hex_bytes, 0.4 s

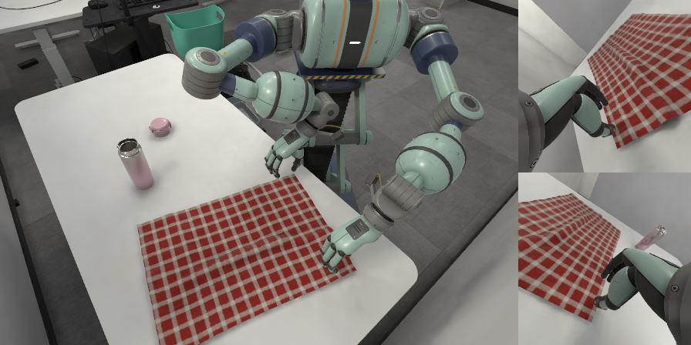R 89 671 572, 0 100 -2, -92 -1 -39, 41, tips 15 19 124, 21 75 125, 4 75 125, -12 76 122. L 203 675 304, 3 99 -12, 92 1 39, 41, tips 15 -19 125, 21 -75 125, 4 -75 125, -12 -75 122. Camera 740, 1 77 64, 100 -2 0

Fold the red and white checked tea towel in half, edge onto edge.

81E7DA919800800800937800800800800800800800800800800800800811829929800800800925800800800800800800800800800800800800
